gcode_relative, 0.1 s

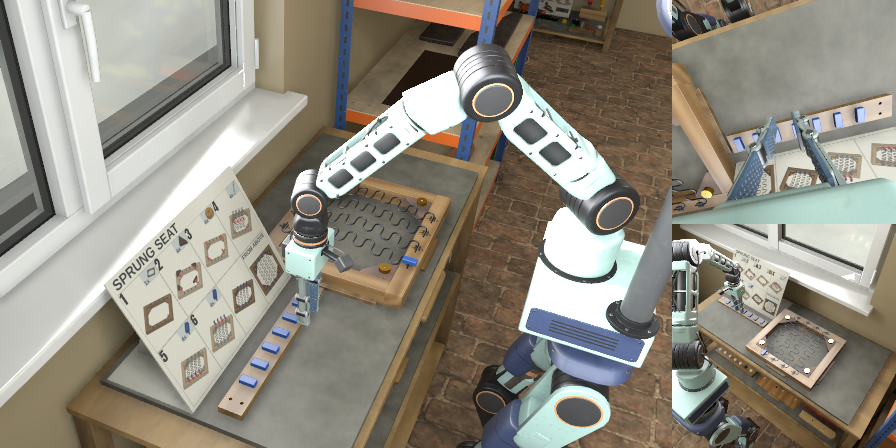R 496 236 113, 0 0 -100, 0 100 0, 29. Base. Camera 115 1137 1070, 28 -75 -60, -92 -38 5

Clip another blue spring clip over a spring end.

G91 G1 X9.1 Y21.6 Z-0.6
